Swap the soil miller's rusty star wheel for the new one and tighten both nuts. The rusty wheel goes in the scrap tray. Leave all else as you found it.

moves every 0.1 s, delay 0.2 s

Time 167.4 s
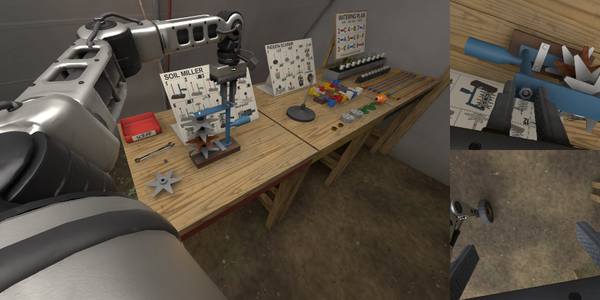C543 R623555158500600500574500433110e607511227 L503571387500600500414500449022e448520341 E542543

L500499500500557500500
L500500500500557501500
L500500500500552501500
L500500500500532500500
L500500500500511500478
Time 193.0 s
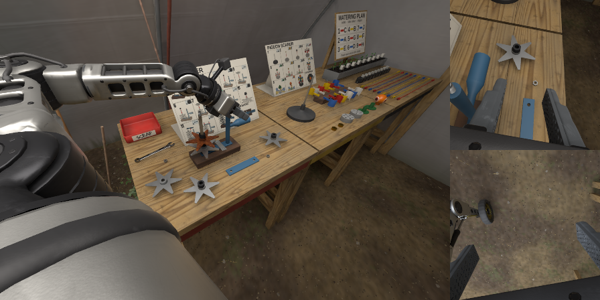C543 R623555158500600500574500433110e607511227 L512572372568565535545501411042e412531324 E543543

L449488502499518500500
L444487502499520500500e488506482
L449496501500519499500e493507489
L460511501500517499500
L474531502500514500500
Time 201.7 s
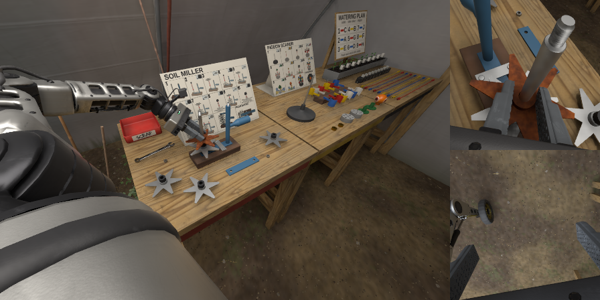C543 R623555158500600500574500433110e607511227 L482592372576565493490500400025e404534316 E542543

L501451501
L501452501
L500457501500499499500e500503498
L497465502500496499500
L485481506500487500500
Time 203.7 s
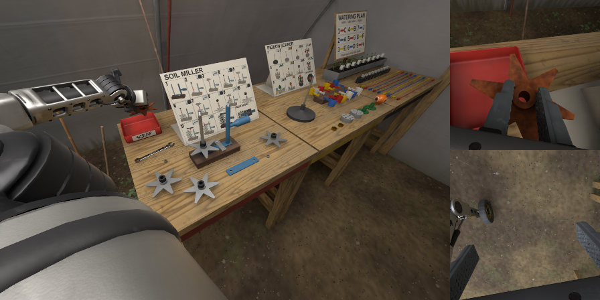C543 R623555158500600500574500433110e607511227 L410590414483564574597499524025e399536309 E543543

L479525516500484501500
L491522507500492501500
L497513502
hold
hold
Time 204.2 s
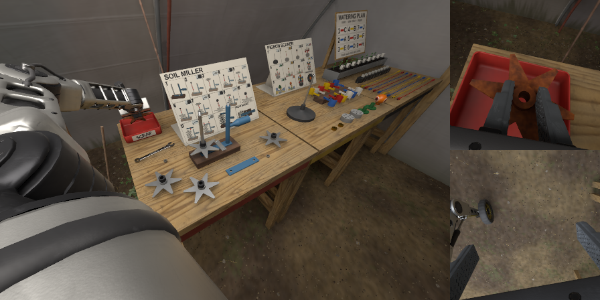C543 R623555158500600500574500433110e607511227 L398604423460564566585500553025e412533324 E542543

hold
L497507502
L494515504
L496522503
L499524500e513513509
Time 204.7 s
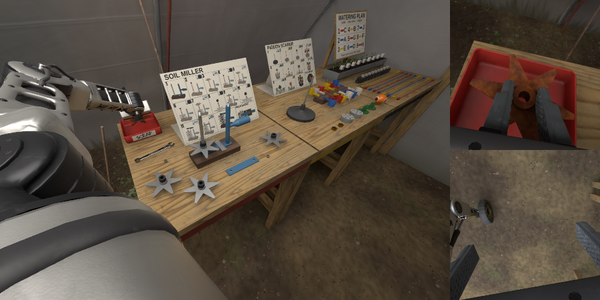C543 R623555158500600500574500433110e607511227 L397607424459564565585500553025e414534326 E542543

L501520499
L500514499
L500507500
hold
L500500499
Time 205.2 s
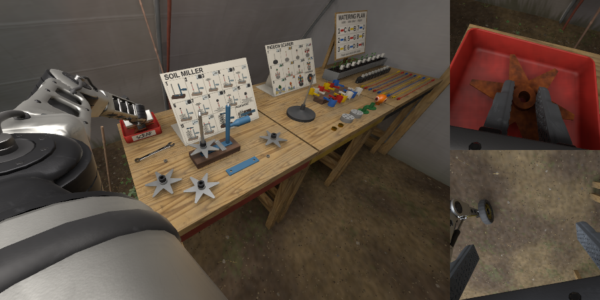C543 R623555158500600500574500433110e607511227 L397618424459564565585500553025e421539331 E543543

hold
L500500500500500500517
hold
hold
hold
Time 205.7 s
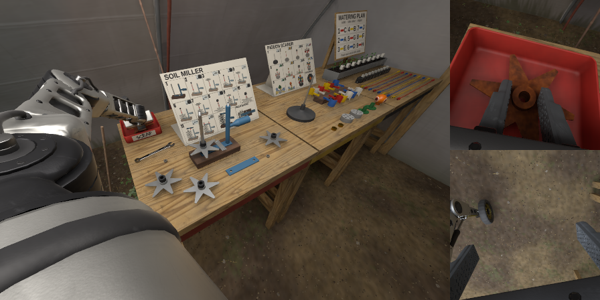C543 R623555158500600500574500433110e607511227 L396618424459564565585500553042e421539331 E542543

L501499498
L506489490
L512477481499502500500
L518467475500510500500
Re500500500 L524463471500520499500e454488452
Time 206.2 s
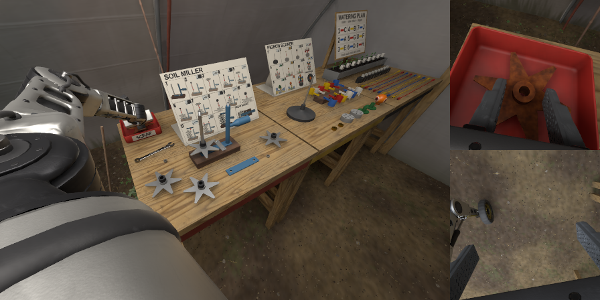C543 R623555158500600500574500433110e607511227 L398614421460564565585500553042e418537329 E542543

L528460468500529499500
L530459468500535500500
L523471476501527500500
L513485486501516500500
L509494491500511500500
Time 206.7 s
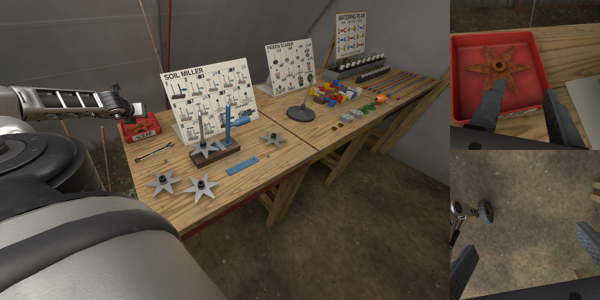C543 R623555158500600500574500433110e607511228 L412594405493564576600500510042e395529303 E543543

L508495491500510500500
L508494490500510500500
L507494490500510500500
L508495490500510500500
L508495490500510500500
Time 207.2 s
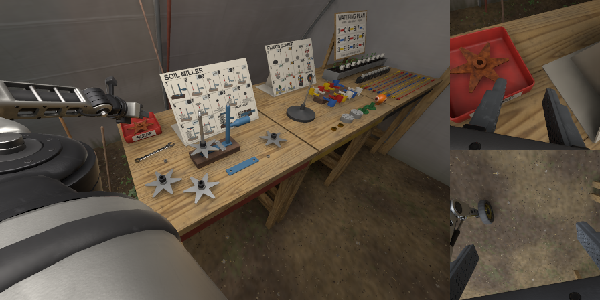C543 R623555158500600500574500433110e607511228 L417590399509564576599500488042e393523296 E542543

L508495490499510500500
L507495490500509500500
L505496491501508500500
L507500490500509500500
L509503489499509500500
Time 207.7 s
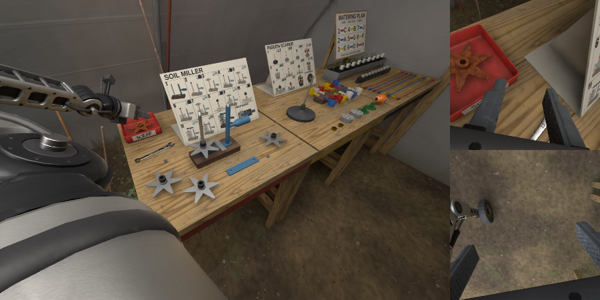C543 R623555158500600500574500433110e607511227 L421587393522564574596500471042e396509297 E542543

L508503489499509500500
L506502489500509500500
L507502489500509500500
L507502489500509500500
L507501490500509500500
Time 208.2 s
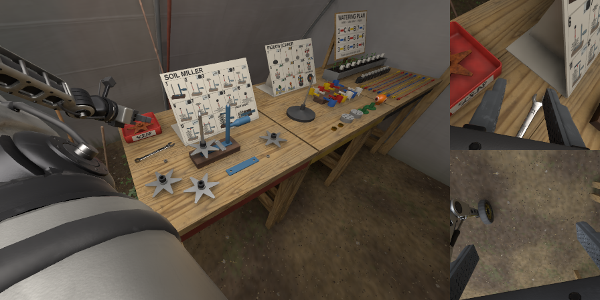C543 R623555158500600500574500433110e607511227 L426588387536564568588500453042e405497303 E542543

L506501490500509500500
L506501489500509500500
L507502488500510500500
L515511473500522500500
L525521454500536500500e501510511
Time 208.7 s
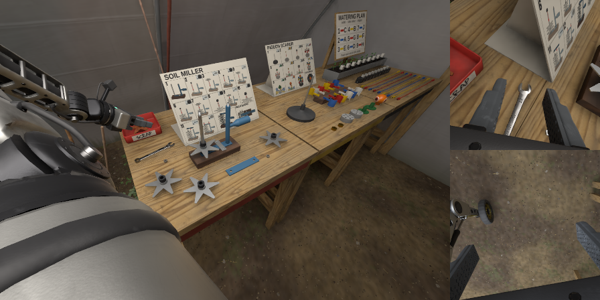C543 R623555158500600500574500433110e607511227 L430588381548564560578501438042e407495305 E542543

L529526443499543500500e501515514
L528527440499545500500e504517518
L526526442500544500500e511515524
L523525446500541500500e517514528
L517524461500530500500e515515524
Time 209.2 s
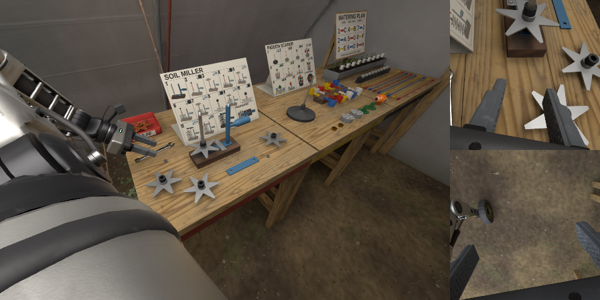C543 R623555158500600500574500433110e607511227 L443600354575564516520500402042e408500311 E542543

L509523479500516500500e508517516
L503515491500507500500e502513508
L501506497
hold
hold
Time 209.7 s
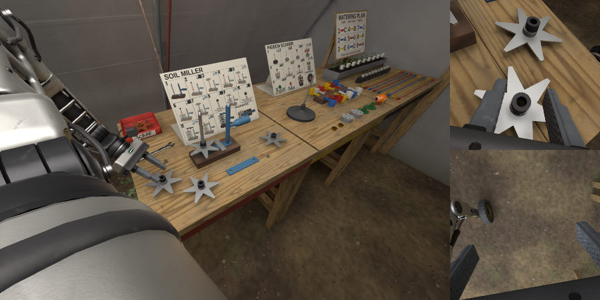C543 R623555158500600500574500433110e607511227 L449611340575564486482500402042e414508321 E543543

hold
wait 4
L499509500e501508504
L499516500e500515506
L499518500e497518504
L500516500e497514502
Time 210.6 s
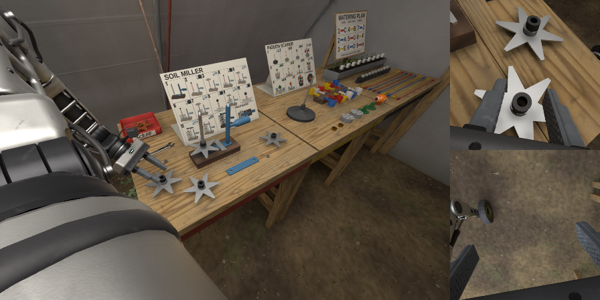C543 R623555158500600500574500433110e607511228 L449612340575565486482501402042e414510322 E543543

L500510500
L500503500500500500460
L500500500500500500460
L500500500500500500460
L500500500
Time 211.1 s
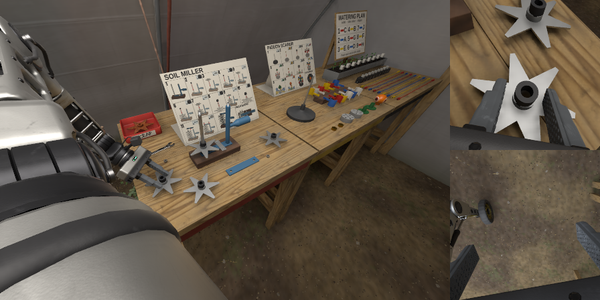C543 R623555158500600500574500433110e607511227 L449619340575564486482501402040e413516323 E542543

L500497500
L501483501
L502466502
L507454508500500500500e522460501
L513449515500499500500e526458499
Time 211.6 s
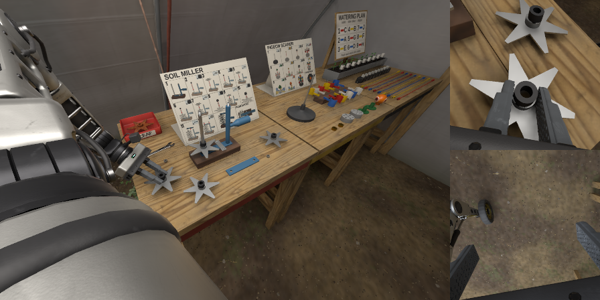C543 R623555158500600500574500433110e607511227 L449614340575564487482501402025e414513323 E543543

L517447519499499500500
L519446521499498499500
L520445523500498499500
L520446523
L521447523500498499500e515475484
